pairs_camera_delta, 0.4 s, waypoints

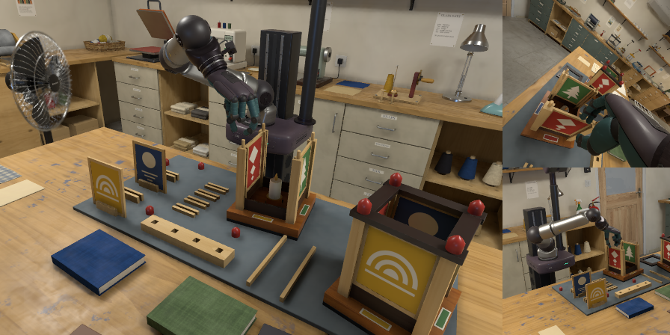R -23 -94 796, 2 91 42, 83 22 -52, 26, tips 15 26 125, 24 67 125, 7 67 125, -10 39 64, -22 40 58. Base. Camera 493, 5 -90 -44

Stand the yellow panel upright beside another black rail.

position x=-102 y=+5 z=-12 rotation rx=-0.5 ry=+23.9 rz=+13.0 grip=-1 thumb thumb_x=+0 thumb_y=+0 thumb_z=+0 index index_x=+0 index_y=+0 index_z=+0 middle middle_x=+0 middle_y=+0 middle_z=+0 ring ring_x=+0 ring_y=+1 ring_z=+3 little little_x=+1 little_y=-2 little_z=+2 | base forward=+0 left=+0 turn_left=+0.0
